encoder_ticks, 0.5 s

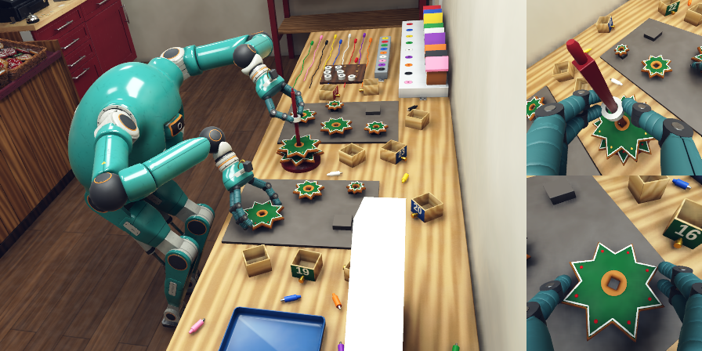R joints 69 90 -33 125 -131 90 -10, 553 -397 36, 58 -38 -72, -47 -88 8, 103, tips 0 -61 146, 12 59 147, -12 60 147. L joints 121 40 -61 101 -123 75 -49, 599 -102 167, 65 -40 -64, -66 -71 -23, 19, tips 0 17 145, 12 -17 146, -12 -21 147. Torso joints 349. Base. Camera 920 -1399 866, -27 79 -56, 96 23 -14
2829,3070,1673,3473,562,3073,1936,103,0,-61,146,12,59,147,-12,60,147,3428,2506,1348,3194,650,2904,1489,19,0,17,145,12,-17,146,-12,-21,147,349,0,0,2048

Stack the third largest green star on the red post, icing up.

2829,3070,1673,3473,562,3073,1936,103,0,-61,145,12,60,147,-12,60,146,3348,2498,1303,3230,554,2863,1534,17,0,16,145,12,-19,147,-12,-16,146,349,0,0,2048
